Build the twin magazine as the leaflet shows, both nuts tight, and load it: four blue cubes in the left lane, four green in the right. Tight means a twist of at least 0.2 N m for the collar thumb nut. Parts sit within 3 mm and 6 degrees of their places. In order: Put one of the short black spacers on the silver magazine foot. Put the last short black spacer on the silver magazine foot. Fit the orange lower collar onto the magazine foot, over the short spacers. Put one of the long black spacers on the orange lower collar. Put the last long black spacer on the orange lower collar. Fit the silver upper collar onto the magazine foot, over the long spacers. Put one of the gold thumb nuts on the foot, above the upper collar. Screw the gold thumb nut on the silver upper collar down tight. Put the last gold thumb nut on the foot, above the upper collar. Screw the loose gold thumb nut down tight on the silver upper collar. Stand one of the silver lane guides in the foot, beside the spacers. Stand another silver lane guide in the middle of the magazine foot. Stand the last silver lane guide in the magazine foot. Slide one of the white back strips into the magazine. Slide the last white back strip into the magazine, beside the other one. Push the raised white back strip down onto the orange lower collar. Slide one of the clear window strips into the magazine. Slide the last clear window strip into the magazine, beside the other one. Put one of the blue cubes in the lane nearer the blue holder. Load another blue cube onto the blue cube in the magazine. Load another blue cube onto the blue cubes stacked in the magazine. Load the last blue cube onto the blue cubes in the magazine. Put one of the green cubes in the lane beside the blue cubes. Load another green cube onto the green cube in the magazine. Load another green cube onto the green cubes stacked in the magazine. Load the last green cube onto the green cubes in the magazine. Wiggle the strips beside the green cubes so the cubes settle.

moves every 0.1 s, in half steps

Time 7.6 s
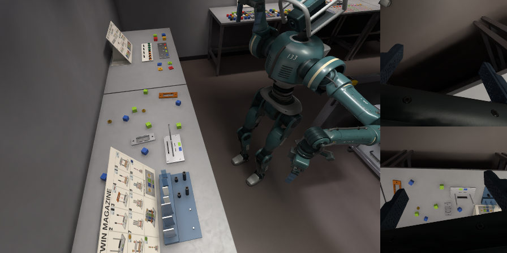C548 R561576468500600500543500410110e583551533 L604683347496600497445495417110e681635361

L476572543505528493500
L481554537503522495500
L486538527502516496500
L491520515502510499500
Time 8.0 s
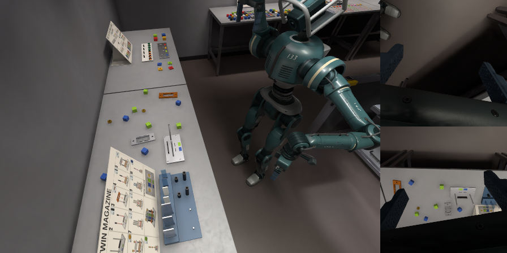C548 R561576468500600500543500410110e583551533 L600696355500600500431500428110e675644361

L497508505500504500500
hold
hold
L500498500
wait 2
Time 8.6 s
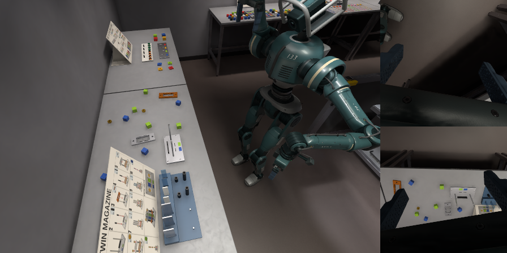C548 R561576469500600500543500410110e583551533 L599697356500600500430500429110e674644361

B502500499
L500500500 B510502494
B522505488
B534507481
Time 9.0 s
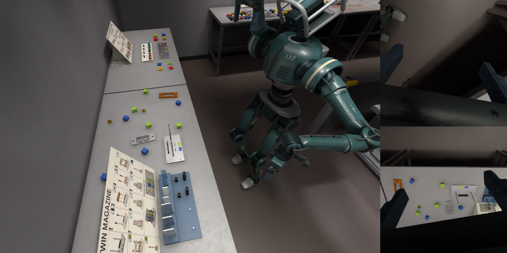C548 R556576467500600499541500409110e581551531 L592696354500600500428499431110e669644358

B545509475
B553510470
B560511467
B562511466
